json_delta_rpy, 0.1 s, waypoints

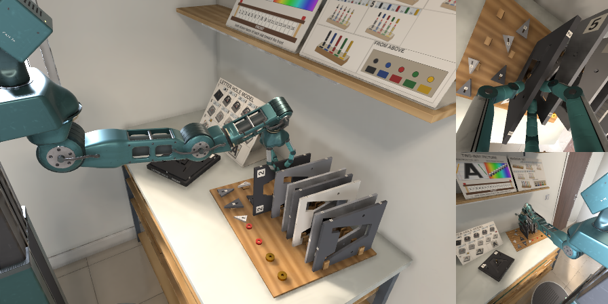R 719 -78 1047, 20 -18 -96, -10 -98 16, 30, tips 0 -24 152, 20 11 153, -20 12 152. Base. Camera 92 -793 1713, 42 72 -55, 87 -50 1

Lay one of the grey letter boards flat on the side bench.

{"arm": {"position": {"x": -0.2, "y": 0.1, "z": -0.2}, "rotation": {"roll": 0.0, "pitch": 0.2, "yaw": 0.3}, "thumb": {"thumb_x": 0.0, "thumb_y": -0.2, "thumb_z": 0.0}, "index": {"index_x": 0.0, "index_y": 0.1, "index_z": 0.0}, "middle": {"middle_x": 0.1, "middle_y": 0.5, "middle_z": 0.0}}, "base": {"forward": 0.4, "left": 0.0, "turn_left": 0.0}}
